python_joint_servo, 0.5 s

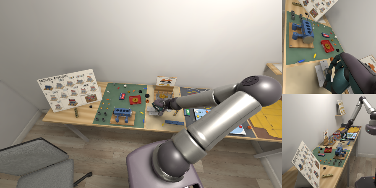R joints 73 56 45 126 -6 -5 -68, 420 -99 125, 2 1 -100, 90 44 3, 7, tips 17 32 106, 18 62 108, 6 45 63, -10 42 56, -22 42 51. Torso joints 859. Base. Camera 14 133 879, 61 -16 -78, -25 -97 0
arm.servo_j([1.281, 0.979, 0.791, 2.198, -0.108, -0.082, -1.182])
arm.gripper.move(0.007)
arm.move_thumb(0.017, 0.032, 0.106)
arm.move_index(0.018, 0.062, 0.108)
arm.move_middle(0.006, 0.045, 0.063)
arm.move_ring(-0.010, 0.042, 0.056)
arm.move_little(-0.022, 0.042, 0.051)
torso.move(0.859)
base.move(0.000, 0.000, 0.000)

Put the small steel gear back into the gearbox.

arm.servo_j([1.160, 1.072, 0.772, 1.746, -0.105, 0.233, -1.159])
arm.gripper.move(0.000)
arm.move_thumb(0.018, 0.039, 0.103)
arm.move_index(0.019, 0.054, 0.104)
arm.move_middle(0.006, 0.045, 0.062)
arm.move_ring(-0.010, 0.042, 0.057)
